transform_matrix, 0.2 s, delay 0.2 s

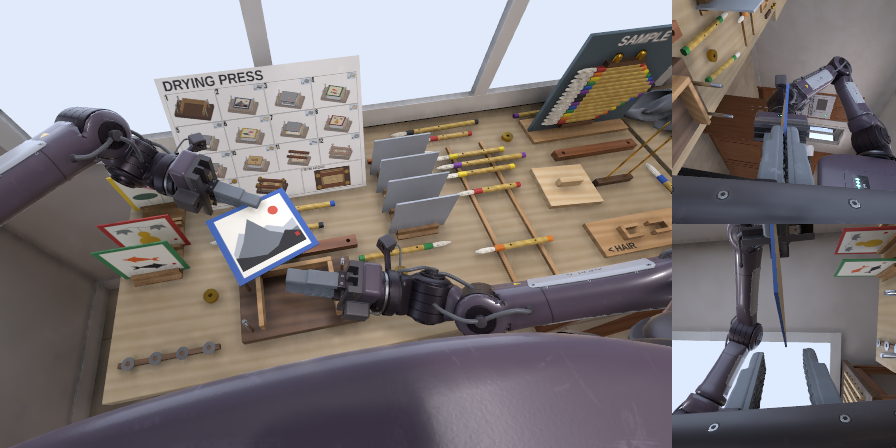R 307 12 994, 27 95 14, 8 13 -99, 35. L 450 59 1010, -46 -87 -15, -8 -12 99, 2. Base. Head -12 59. Camera 122 -13 1456, 50 -10 -86, -20 -98 0
right matrix: 0.961 0.083 0.265 0.307 -0.274 0.126 0.953 0.012 0.046 -0.989 0.144 0.994; gripper: 0.035
left matrix: 0.882 -0.082 -0.464 0.450 -0.471 -0.123 -0.874 0.059 0.014 0.989 -0.147 1.010; gripper: 0.002
base: 0.000 0.000 0.000
head: -0.202 1.030

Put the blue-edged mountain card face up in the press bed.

right matrix: 0.960 0.082 0.268 0.335 -0.276 0.121 0.953 0.028 0.046 -0.989 0.139 0.998
left matrix: 0.882 -0.081 -0.464 0.450 -0.471 -0.123 -0.874 0.059 0.014 0.989 -0.147 1.010; gripper: 0.000
head: -0.199 1.027
